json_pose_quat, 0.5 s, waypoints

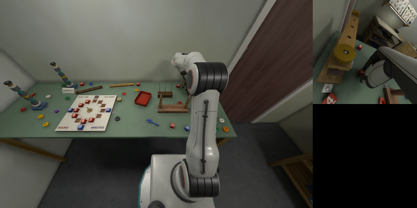R 648 -126 810, -1 0 -100, -35 -94 0, 8, tips 22 45 176, 22 87 177, 10 62 97, -14 57 86, -30 57 78. Base. Head 0 50. Camera 19 156 1410, 64 0 -77, 0 -100 0
{"arm": {"position": [0.648, -0.126, 0.810], "rotation": [0.001, -0.984, 0.178, 0.003], "gripper": 0.008, "thumb": [0.022, 0.045, 0.176], "index": [0.022, 0.087, 0.177], "middle": [0.010, 0.062, 0.097], "ring": [-0.014, 0.057, 0.086], "little": [-0.030, 0.057, 0.078]}, "base": [0.000, 0.000, 0.000], "head": [-0.001, 0.873]}

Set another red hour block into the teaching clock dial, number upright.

{"arm": {"position": [0.648, -0.116, 0.850], "gripper": 0.000, "thumb": [0.022, 0.058, 0.173], "index": [0.024, 0.075, 0.174], "middle": [0.010, 0.062, 0.090], "ring": [-0.014, 0.059, 0.081], "little": [-0.030, 0.059, 0.073]}, "head": [0.002, 0.874]}
